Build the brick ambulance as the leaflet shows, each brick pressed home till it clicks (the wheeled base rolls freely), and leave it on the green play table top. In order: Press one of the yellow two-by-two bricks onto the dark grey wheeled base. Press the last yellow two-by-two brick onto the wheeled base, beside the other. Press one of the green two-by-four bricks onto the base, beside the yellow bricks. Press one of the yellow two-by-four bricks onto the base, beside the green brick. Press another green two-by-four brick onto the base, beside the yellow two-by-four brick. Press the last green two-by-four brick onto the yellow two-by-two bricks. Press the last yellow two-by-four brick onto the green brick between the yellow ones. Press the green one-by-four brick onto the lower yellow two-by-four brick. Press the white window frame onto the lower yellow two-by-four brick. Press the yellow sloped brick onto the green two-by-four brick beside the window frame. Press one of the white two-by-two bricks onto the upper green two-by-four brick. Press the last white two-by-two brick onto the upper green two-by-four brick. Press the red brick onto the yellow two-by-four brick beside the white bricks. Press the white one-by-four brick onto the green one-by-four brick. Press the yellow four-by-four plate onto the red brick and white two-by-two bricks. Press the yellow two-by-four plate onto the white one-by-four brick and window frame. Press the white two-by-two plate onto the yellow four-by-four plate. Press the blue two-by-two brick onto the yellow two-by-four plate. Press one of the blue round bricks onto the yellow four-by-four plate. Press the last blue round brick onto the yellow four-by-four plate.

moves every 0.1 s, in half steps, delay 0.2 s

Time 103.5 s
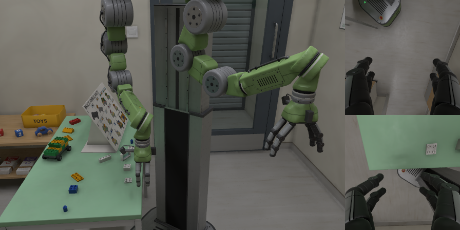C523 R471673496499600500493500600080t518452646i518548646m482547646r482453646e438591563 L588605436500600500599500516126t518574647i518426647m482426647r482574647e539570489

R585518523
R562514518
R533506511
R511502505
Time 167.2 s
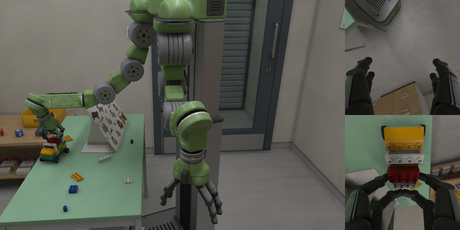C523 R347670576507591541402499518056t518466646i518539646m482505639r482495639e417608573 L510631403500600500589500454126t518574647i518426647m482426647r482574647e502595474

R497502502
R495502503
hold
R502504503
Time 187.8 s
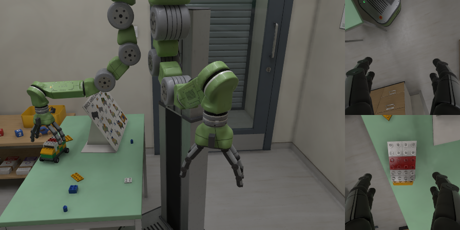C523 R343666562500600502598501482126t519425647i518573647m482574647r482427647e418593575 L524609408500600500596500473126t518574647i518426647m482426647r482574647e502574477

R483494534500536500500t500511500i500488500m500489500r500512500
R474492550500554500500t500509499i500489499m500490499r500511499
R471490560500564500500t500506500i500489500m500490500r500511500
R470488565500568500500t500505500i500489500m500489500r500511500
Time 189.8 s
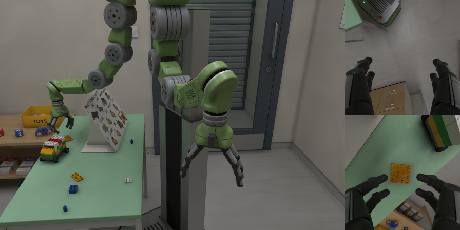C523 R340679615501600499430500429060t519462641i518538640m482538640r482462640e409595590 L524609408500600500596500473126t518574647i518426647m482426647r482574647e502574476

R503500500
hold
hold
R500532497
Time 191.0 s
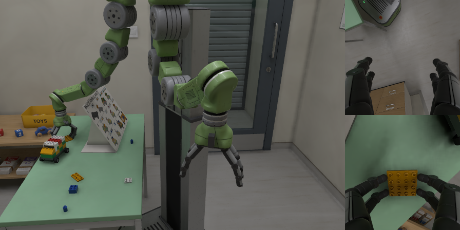C523 R341693616500600500424500435059t519462639i518537638m482538638r482462638e405595592 L524609408500600500596500473126t518574647i518426647m482426647r482574647e502574477

R503506500t500502502i500496504m500496503r500504504
R503508500
hold
Rt500504498i500495498m500494498r500506498
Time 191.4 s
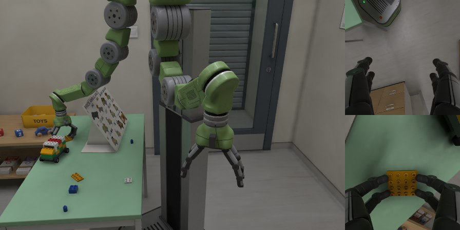C523 R341693616500600500424500435053t519465637i518534637m482534637r482465637e405595592 L524609408500600500596500473126t518574647i518426647m482426647r482574647e502574477

Rt500505497i500493497m500493497r500508497
Rt500505497i500492497m500492497r500509497
Rt500506498i500491498m500491498r500510498
Rt500507498i500490498m500490498r500511498
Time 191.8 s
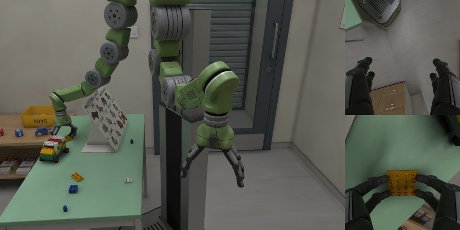C523 R341693616500600500424500435052t519466636i518534636m482534636r482465636e405595592 L524609408500600500596500473126t518574647i518426647m482426647r482574647e502574477

Rr500512498
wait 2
R503506500
R503500500
R503482500499502498500
R504460495500508500500
R504432478500526500500
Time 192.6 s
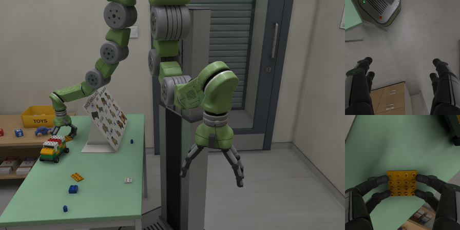C523 R341693616500600500424500435052t519466636i518534636m482534636r482466636e405595592 L524609408500600500596500473126t518574647i518426647m482426647r482574647e502574477

R510416456500544500500
R512412435500554500500
R515422421499558498500
R512436410499558498500
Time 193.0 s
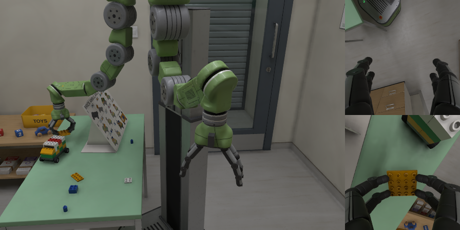C523 R342678610499600500411500454052t519466636i518534636m482534636r482466636e413597588 L524609408500600500596499473126t518574647i518426647m482426647r482574647e502574477

R510452407499556498500
R509476405499552498500
R509500410499548498500
R508512425499538498500
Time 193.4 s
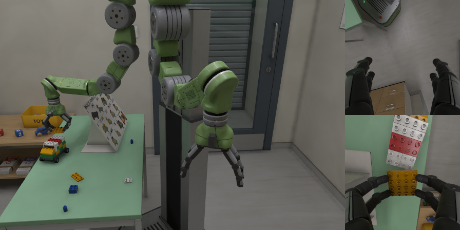C523 R344666591500600501400500493052t519466636i518534636m482534636r482466636e420598582 L524609408500600500596500473126t518574647i518426647m482426647r482574647e502574477

R504512448497526500500
R503506473
R503502493498504501500
hold
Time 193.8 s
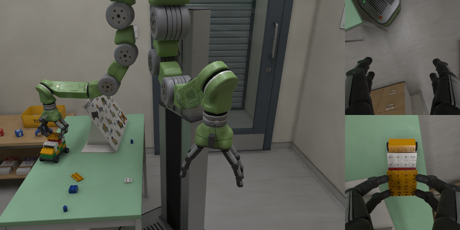C523 R345668576500600500402500517052t519466636i518534636m482534636r482466636e422599578 L524609408500600500596500473126t518574647i518426647m482426647r482574647e502574477

R501500502
Rt500508497i500486496m500487496r500513496
R502500503t500511497i500483495m500483495r500517495
R502502506500502500500t500511496i500482494
R503502505
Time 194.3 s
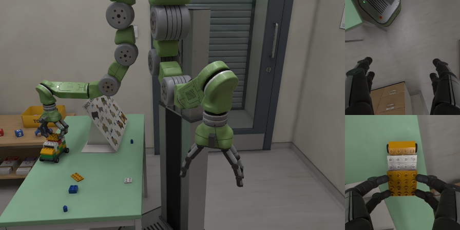C523 R345668576500600500402500518052t519466636i518534636m482534636r482466636e422600578 L524609408500600500596500473126t518574647i518426647m482426647r482574647e502574477

R506504501
R506504501
R503504500
R500504503
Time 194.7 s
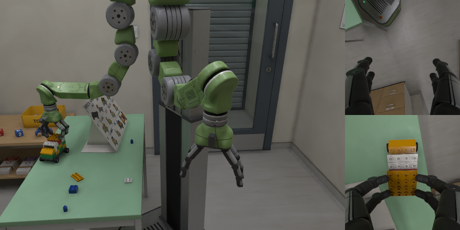C523 R346669577500600500402500519052t519466636i518534636m482534636r482466636e423600578 L524609408500600500596500473126t518574647i518426647m482426647r482574647e502574477

R497504502
hold
R497504502
R494504502
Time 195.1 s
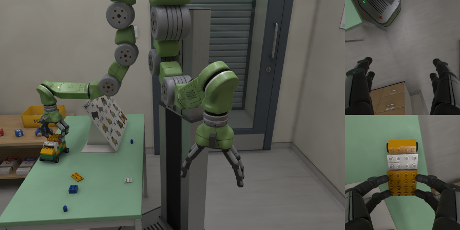C523 R346669577500600500402500519052t519466636i518534636m482534636r482466636e423600578 L524609408500600500596500473126t518574647i518426647m482426647r482574647e502574477

R494504502
hold
R501504502
R504514502
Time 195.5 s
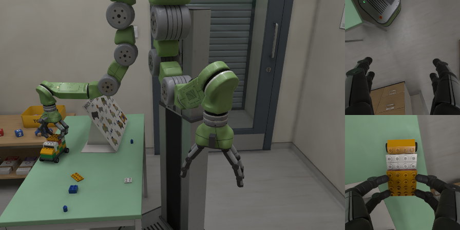C523 R345670577500600500402500519052t519466636i518534636m482533636r482465636e422600578 L524609408500600500596500473126t518574647i518426647m482426647r482574647e502574477

R507524503499500498500
R508532501
R511542502499500496500
R514550502
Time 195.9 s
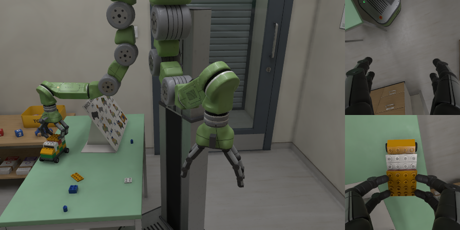C523 R345670577500600500402500519052t519465635i518534636m482534636r482465636e422600578 L524609408500600500596500473126t518574647i518426647m482426647r482574647e502574477

R515556504
R515552504
hold
hold
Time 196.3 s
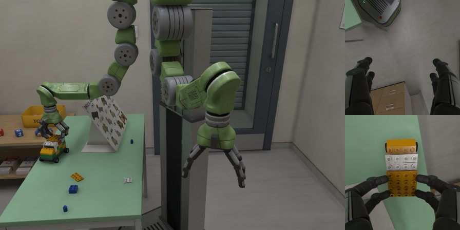C523 R345671577499600500402499519052t519465634i518534634m482534634r482465634e421600578 L525609408500600500596500473126t518574647i518426647m482426647r482574647e502574477

hold
hold
R513538501
R510526500499500496500t500509499i500487498m500487498r500514498
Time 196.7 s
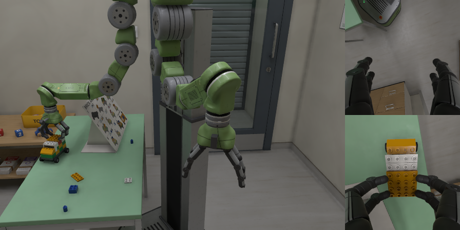C523 R345671577499600500402499519053t519465634i518534634m482534634r482465634e421600578 L525609408500600500596500473126t518574647i518426647m482426647r482574647e501574477

R506514501499500498500t500503500i500495500m500495500r500505500
R503504500t500499501i500500501m500500501r500500501
R503502500t500498501i500501502m500501502r500498502
R503502500498500501500t500498502i500502503m500502503r500497503
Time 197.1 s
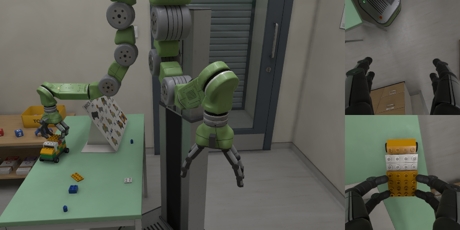C523 R345671577499600500402499519053t519465634i518534635m482534635r482465634e422600578 L524609408500600500596500473126t518574647i518426647m482426647r482574647e502574477

Rt500497504i500503505m500503505r500497505
Rt500495507i500507509m500507509r500494509
R501500502t500495507i500507508m500507508r500494508
R501496502i500506507m500506507r500497505
